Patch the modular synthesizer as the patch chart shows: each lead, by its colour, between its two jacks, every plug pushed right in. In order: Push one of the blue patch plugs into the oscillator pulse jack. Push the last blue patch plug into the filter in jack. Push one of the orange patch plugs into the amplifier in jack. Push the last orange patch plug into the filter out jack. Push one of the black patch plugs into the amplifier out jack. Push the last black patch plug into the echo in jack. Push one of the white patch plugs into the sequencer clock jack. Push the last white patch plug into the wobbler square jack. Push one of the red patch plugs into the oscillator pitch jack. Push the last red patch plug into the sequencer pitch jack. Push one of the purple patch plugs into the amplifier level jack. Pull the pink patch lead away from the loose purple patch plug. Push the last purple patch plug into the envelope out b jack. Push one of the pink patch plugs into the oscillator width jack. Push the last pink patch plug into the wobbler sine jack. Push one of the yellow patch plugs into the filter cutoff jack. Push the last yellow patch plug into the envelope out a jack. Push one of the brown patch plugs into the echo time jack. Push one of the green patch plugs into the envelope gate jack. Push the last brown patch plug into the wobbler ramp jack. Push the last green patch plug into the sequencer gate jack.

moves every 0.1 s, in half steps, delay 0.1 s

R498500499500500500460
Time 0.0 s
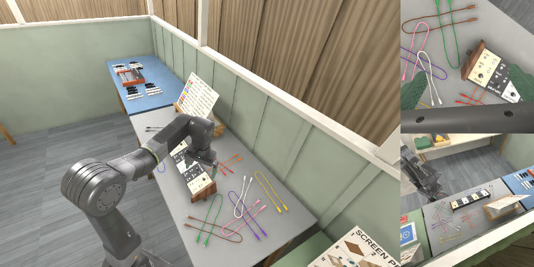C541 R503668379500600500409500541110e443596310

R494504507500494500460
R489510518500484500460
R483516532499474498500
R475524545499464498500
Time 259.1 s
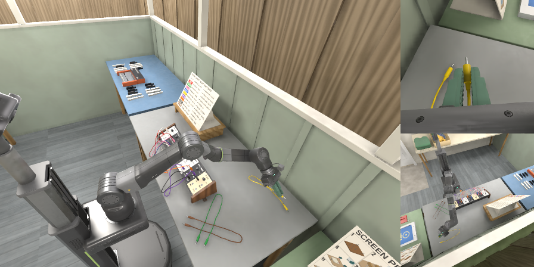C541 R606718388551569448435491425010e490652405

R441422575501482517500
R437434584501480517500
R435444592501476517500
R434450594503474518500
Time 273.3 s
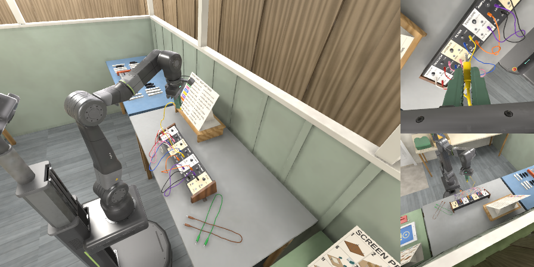C541 R468635453504599510476511403010e401595384

R378532470497464534500
R390554463492464537500
R403574460487466540500
R424590460483470537500
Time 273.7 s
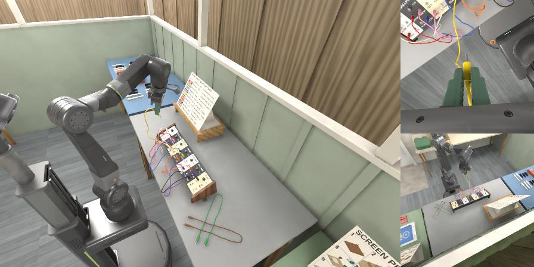C541 R443645446475597502502503400010e396595375

R444602461482474534500
R466612465483476531500
R485616471487480525500
R506616479493484519500
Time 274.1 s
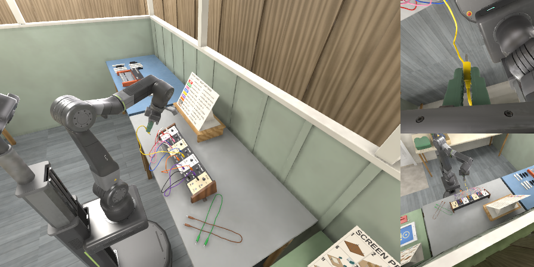C541 R435666439457589487519494402010e398595378

R523616486496486513500
R545610496501486504500
R563602505507486498500
R577594515510488493500
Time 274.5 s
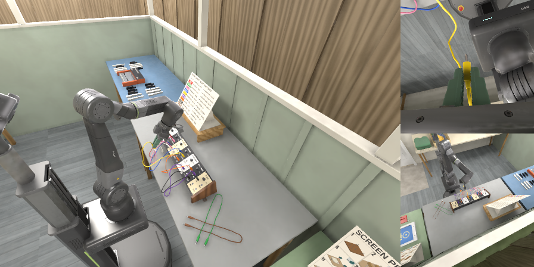C541 R442691437451585480530495405009e408596392

R585586522513488489500
R588576527514488487500
R584568528514490487500
R568566523511494491500
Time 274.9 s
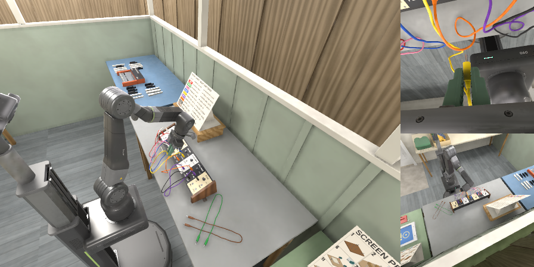C541 R460710442458589484539502408009e422601406

R549564518506498493500
R529558514
R518550511
R512538508
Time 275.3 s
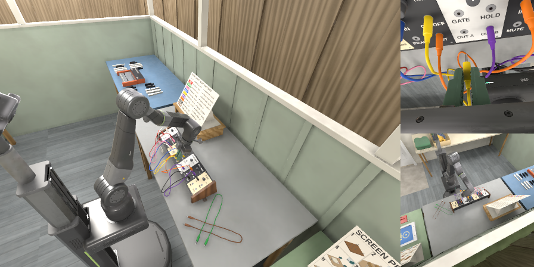C541 R470725446461591486541504409009e435609417

R509526505
R506512502
hold
hold
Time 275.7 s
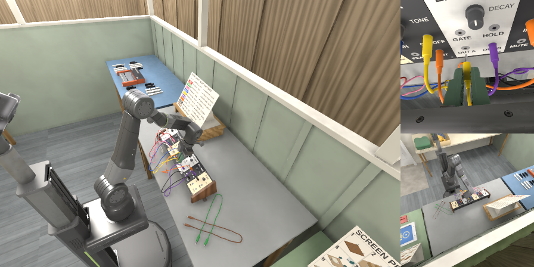C541 R471729447461591487540504409009e437611419

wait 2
R498502499
R500506500
R502508501
R502508501
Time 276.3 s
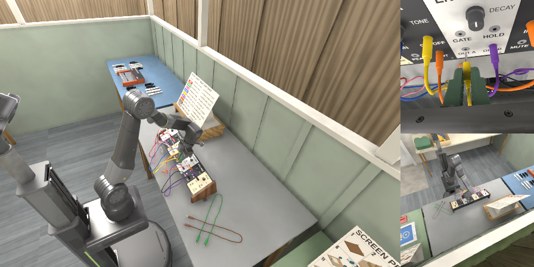C541 R471729447462591487540504409009e437611420

R502510501
R502510501
R502510501
R502510501
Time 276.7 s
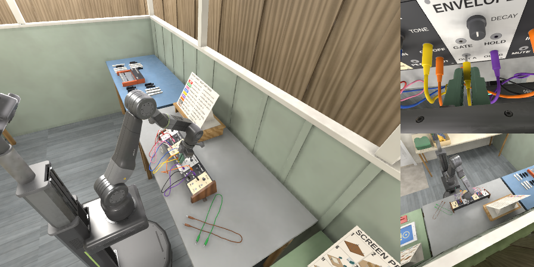C541 R472732448461591486540503409009e439612421

R504512501
R504512501
R504512501
R504516501
